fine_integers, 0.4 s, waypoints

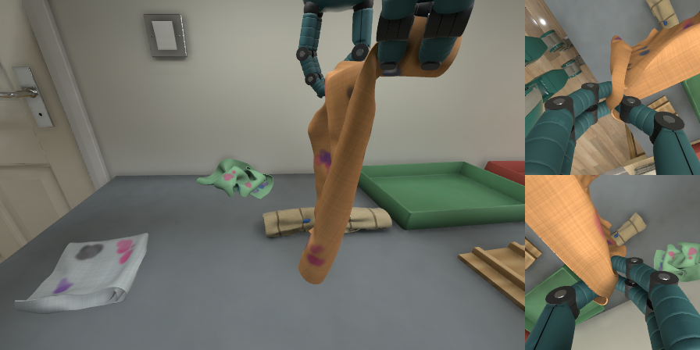R 536 -95 274, 0 0 -100, 46 89 0, 0, tips 0 -4 146, 12 5 148, -12 4 148. L 360 -97 309, 1 -1 -100, 86 -52 1, 0, tips 0 4 143, 12 -4 146, -12 -5 146. Base. Head 0 26. Camera 201 -2 293, 90 0 -44, 0 -100 0
53552,-9548,27439,-7423,-30490,13,0,0,-441,14633,1152,495,14786,-1152,354,14753,36018,-9748,30916,27260,15371,64,0,0,442,14349,1152,-385,14586,-1151,-511,14598,0,0,0,1,4535

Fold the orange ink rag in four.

53586,-9314,28646,-7046,-30740,-41,0,0,1960,13174,1152,-1470,13752,-1151,-1626,13753,35846,-9559,30842,24836,19020,-75,0,0,-1140,13498,1152,977,13885,-1151,913,13861,18,-2,1,2,4549
